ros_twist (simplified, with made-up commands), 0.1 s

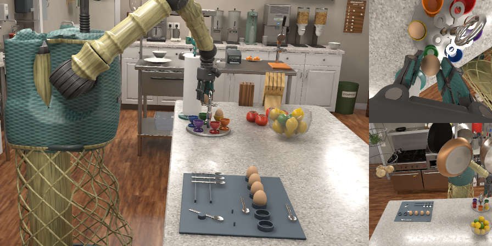R 543 346 156, -1 0 -100, -75 -67 1, 40. Base. Camera 751 -1897 665, -13 95 -28, 99 15 4

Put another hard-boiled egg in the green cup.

twist: {linear: {x: -0.010, y: 0.004, z: -0.085}, angular: {x: 0.00, y: 0.00, z: 0.00}}
gripper: {position: 0.037}
cmd_vel: {linear: {x: 0.000, y: 0.000}, angular: {z: 0.00}}
